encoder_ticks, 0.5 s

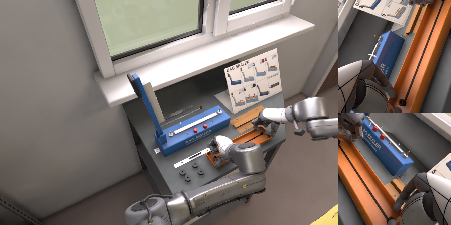R joints -3 69 -41 119 17 -32 44, 460 -366 740, 6 3 -100, 93 37 7, 9, tips 17 32 121, 18 67 124, 7 48 71, -11 45 63. L joints 42 7 -89 96 -6 -92 66, 475 -119 741, 24 31 -92, -88 47 -7, 9, tips 17 -33 122, 18 -69 124, 7 -47 76, -11 -44 68. Torso joints 731. Base. Camera 152 238 1506, 60 -32 -73, -52 -85 -5
2012,2828,1577,3402,2237,1689,2547,9,17,32,121,18,67,124,7,48,71,-11,45,63,2521,2123,1034,3140,1979,998,2796,9,17,-33,122,18,-69,124,7,-47,76,-11,-44,68,731,0,0,2048

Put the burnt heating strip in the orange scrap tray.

2039,2844,1574,3423,2261,1667,2552,9,16,32,122,18,68,124,7,47,75,-11,44,66,2537,2122,1058,3177,1998,951,2786,8,17,-33,122,18,-69,124,7,-47,79,-11,-43,72,732,0,0,2048
